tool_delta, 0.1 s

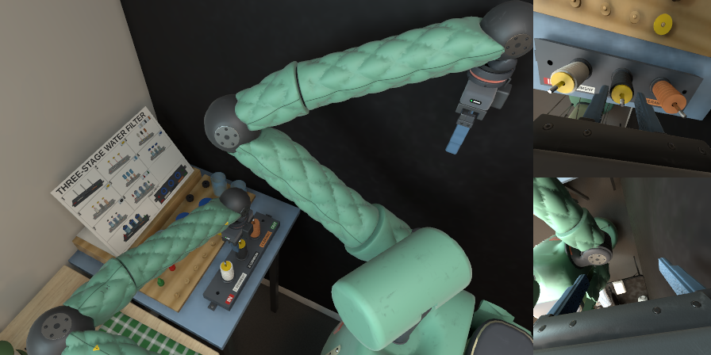R 377 536 569, 0 100 0, 51 0 86, 110. L -104 1067 626, 0 100 0, 46 0 89, 42. Base. Camera 2059, -1 77 64, 100 2 0

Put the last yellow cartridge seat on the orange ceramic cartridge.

R500500500500500500500 L513505488500500500500 B500500500
